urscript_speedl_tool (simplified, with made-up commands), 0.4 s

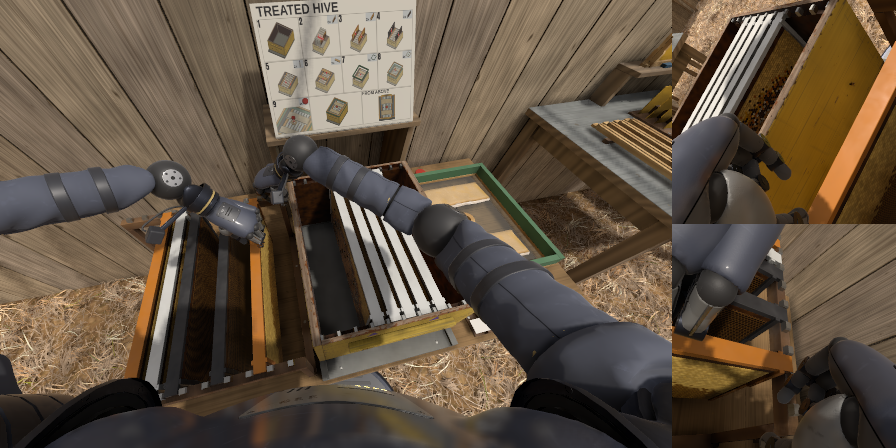R -170 515 451, 4 99 13, -96 0 28, 16, tips 15 25 124, 15 68 125, 6 43 74, -10 40 66, -22 39 59. L -211 514 313, 3 99 13, -96 0 27, 16, tips 15 -25 124, 15 -68 126, 6 -43 74, -10 -40 66, -22 -39 60. Base. Head 0 54. Camera 806, 0 81 58, 100 0 0

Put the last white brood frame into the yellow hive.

right: speedl(in_tool([0.003, 0.004, -0.001, 0.00, 0.00, 0.00]), a=5)
right: rq_move(213)
right: set_thumb([0.000, 0.000, 0.000])
right: set_index([0.000, 0.000, 0.000])
right: set_middle([0.000, 0.000, 0.000])
right: set_ring([0.000, 0.000, 0.000])
right: set_little([0.000, 0.000, 0.000])
left: speedl(in_tool([0.000, 0.001, 0.000, 0.00, 0.00, 0.00]), a=5)
left: rq_move(214)
left: set_thumb([0.000, 0.000, 0.000])
left: set_index([0.000, 0.000, 0.000])
left: set_middle([0.000, 0.000, 0.000])
left: set_ring([0.000, 0.000, 0.000])
left: set_little([0.000, 0.000, 0.000])
set_base([0.000, 0.000, 0.519])
set_head([0.00, 0.00])
